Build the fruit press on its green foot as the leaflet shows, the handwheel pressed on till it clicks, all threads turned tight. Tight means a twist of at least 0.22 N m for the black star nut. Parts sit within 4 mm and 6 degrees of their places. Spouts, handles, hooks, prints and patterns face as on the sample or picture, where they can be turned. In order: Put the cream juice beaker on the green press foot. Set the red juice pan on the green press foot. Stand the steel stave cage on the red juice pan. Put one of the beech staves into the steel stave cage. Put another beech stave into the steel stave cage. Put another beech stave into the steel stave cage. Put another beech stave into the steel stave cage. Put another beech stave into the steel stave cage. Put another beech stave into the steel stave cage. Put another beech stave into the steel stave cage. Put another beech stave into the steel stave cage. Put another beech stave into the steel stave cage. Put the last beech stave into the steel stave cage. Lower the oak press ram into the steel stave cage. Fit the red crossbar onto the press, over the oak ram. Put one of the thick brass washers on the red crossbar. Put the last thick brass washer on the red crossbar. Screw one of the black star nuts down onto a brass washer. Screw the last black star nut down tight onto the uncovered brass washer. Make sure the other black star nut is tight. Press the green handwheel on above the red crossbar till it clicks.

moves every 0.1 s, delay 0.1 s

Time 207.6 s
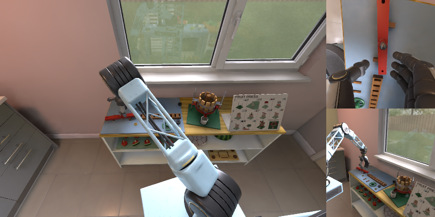C546 R419701436500600499487501599060t500457676i530541678m500540678r470540678e463566350

R470513497500496500500
R480509498
R488506499500499501500
R495502499
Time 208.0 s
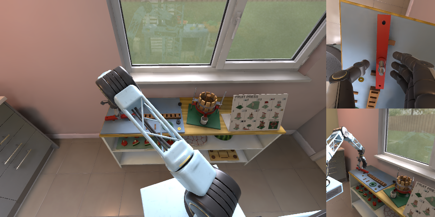C546 R408707435501600499482501598060t500457676i530541678m500540678r470540678e457575351

hold
R500500500
hold
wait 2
R499505501t500504500i500497500m500497500r500497500
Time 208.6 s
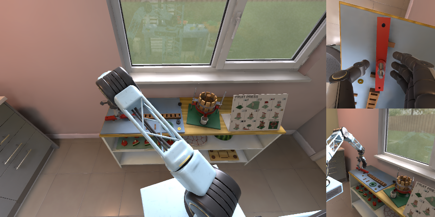C546 R407707435500600500482500598060t500457676i530541678m500540678r470540678e456576351

R499511501t500505500i500495500m500495500r500495500e494509500
R499516501t500505500e495511501
R500517500501501500500t500506500i500495500m500495500r500495500
R501514500t500506500i500495500m500495500r500495500
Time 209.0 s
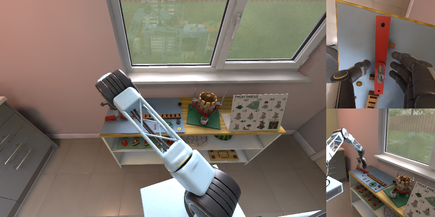C546 R407711435500600500482500598053t500461676i530537678m500537678r470537678e455579352

R500509500500500500500t500506500i500495500m500495500r500495500
R500505500t500506500i500495500m500495500r500495500
Rt500506500i500495500m500495500r500495500
Rt500506500i500495500m500495500r500495500
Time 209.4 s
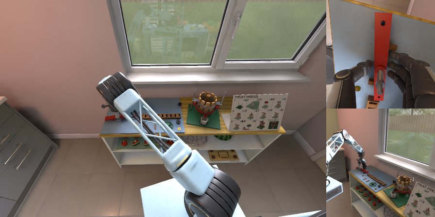C546 R407716435500600500483500598041t500467676i530531678m500531678r470531678e454582352

Rt500506500i500495500m500495500r500495500
Rt500506500i500495500m500495500r500495500
Rt500500499i500495500m500499500r500499500
Rt500508497i500497499m500497499r500497499
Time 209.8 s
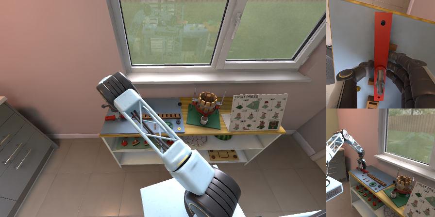C546 R407716435500600500483500598032t500471676i530526679m500526678r470526678e454582352

Rt500522492i500490497m500490497r500490497
Rt500534484i500484494m500483494r500483494
Rt500537482i500482493m500481493r500481493
Ri500481493m500480493r500480493
hold
R500496500
R500490500
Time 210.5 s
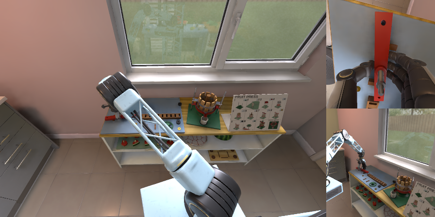C546 R407716435500600500483500598027t500474675i530525678m500525678r470525678e454582352

R502484501
R506480501
R517477502500501500500
R530476504500502500500
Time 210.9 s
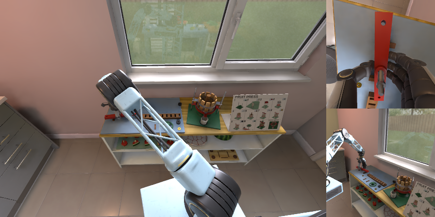C546 R408711435500600500483500598027t500474675i530525678m500525678r470525678e455578351

R542476506500503500500
R548477507500503500500
R549476507500503499500
R550476508500503499500
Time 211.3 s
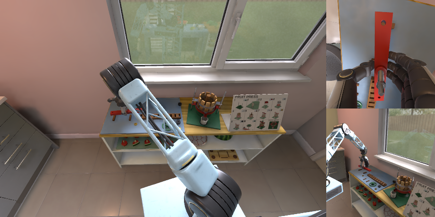C546 R424702437499600500487500599027t500474675i530525678m500525678r470525678e464566351

R549476507499503500500e522477500
R550476507499503500500e522478500
R550476507500503499500
R550477507500503499500
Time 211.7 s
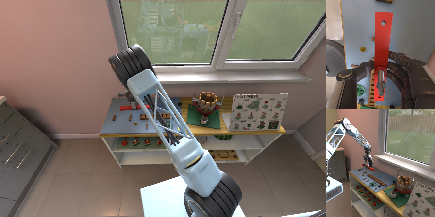C546 R445692440499600500491500600027t500475675i530525678m500525678r470525678e474555351

R550477507499503499500
R550476507499503499500
R550476508500503500500
R550477507500503500500
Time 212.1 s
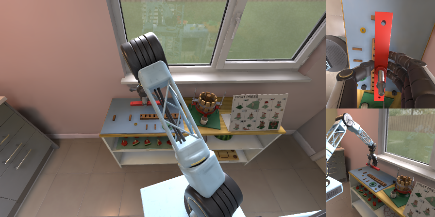C546 R467683443500600500495500600027t500475675i530525678m500525678r470525678e485546351

R550477507500503499500
R549477507500503499500
R549476507500503499500
R550476507500503500500
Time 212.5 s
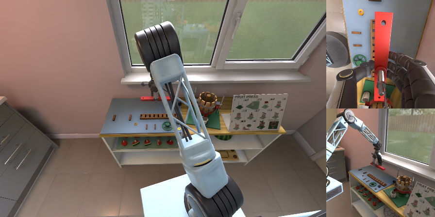C546 R489673446500600500500500600027t500475675i530525678m500525678r470525678e497539351

R550477507500503500500e520492500
R550477508500503499500
R549477507500504499500
R550477507500504500500
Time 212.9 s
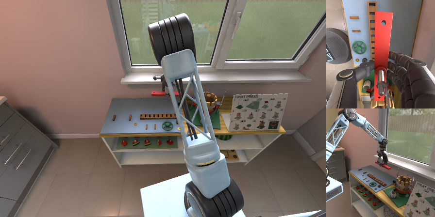C546 R511664449500600500504500600027t500475675i530525678m500525678r470525678e506535350

R550477507500503500500
R550477507499503499500
R550480507499503499500t500534484i500480493
R552485508500503500500
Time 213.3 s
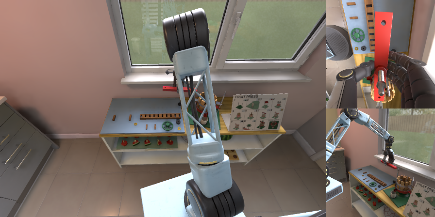C546 R532654452500600500510500600027t500475675i530525678m500525678r470525678e516532351

R554489508500503500500
R554491507500503499500
R553494508500503499500e518507511
R554498507500504500500e519510514
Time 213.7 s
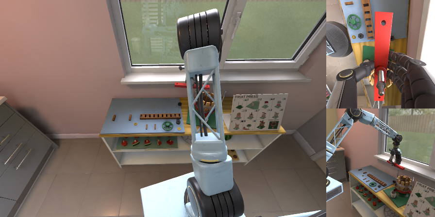C546 R558649456500600500515500599027t500474675i530525678m500525678r470525678e528535356

R553501508501504500500
R551502507501503499500
R544502506500503499500
R536502505
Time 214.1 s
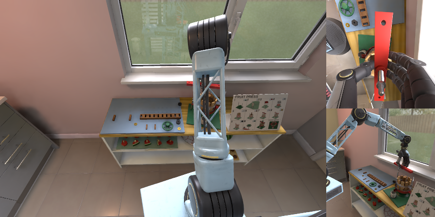C546 R578650459500600500519500598027t500474675i530525678m500525678r470525678e535538360

R527501504501502500500
R518499502
R510498501
R503499500500500499500
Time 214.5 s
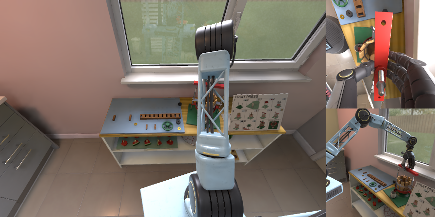C546 R591652460499600500522500597027t500474675i530525678m500525678r470525678e542542364

hold
hold
hold
R498499493
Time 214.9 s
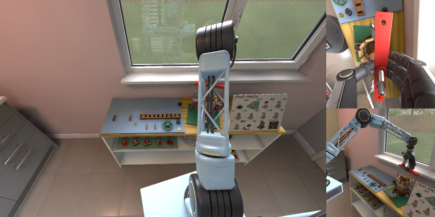C546 R592652460500600500522500597027t500474675i530525678m500525678r470525678e543542364

R496500486501500499500
R495501482
R495502482501500499500
R497504489
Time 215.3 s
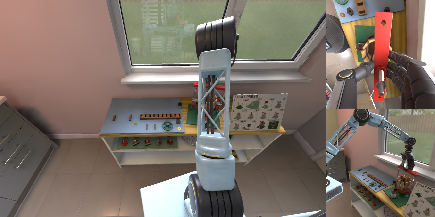C546 R591653456501600501522499597027t500474675i530525678m500525678r470525678e541538361

R499504496
R500505500
R500507500
R500508499
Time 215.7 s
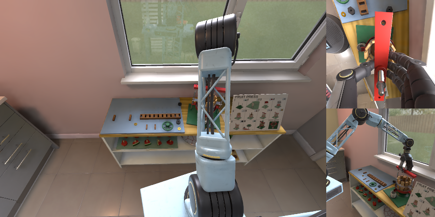C546 R590656453501600502522498597027t500474675i530525678m500525678r470525678e540538360

R500510500
R500511500
R500511499
R500509499
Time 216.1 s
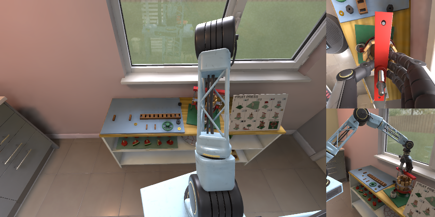C546 R590661453501600501522498597027t500474675i530525678m500525678r470525678e540539361

R500507500
R500504500
hold
hold
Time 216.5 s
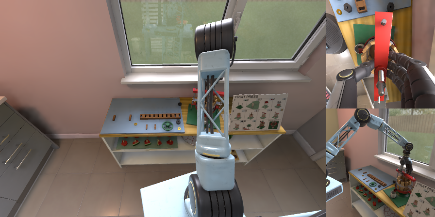C546 R590665453501600502522498597027t500474675i530525678m500525678r470525678e541540362

hold
hold
R499500499t500526490i500485495m500485495r500484495
R499501499t500509498i500495499m500495499r500495499
R500500500t500499500i500501500m500501500r500501500
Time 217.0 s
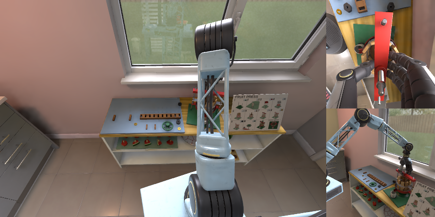C546 R590665453501600502522498597028t500474675i530525678m500525678r470525678e541540363

hold
Ri500501500m500501500r500501500
R500499500t500500499
R500495500t500498500i500503500m500503500r500503500
R500491500t500493500i500507500m500507500r500507500
R500487499t500490500i500507500m500507500r500507500
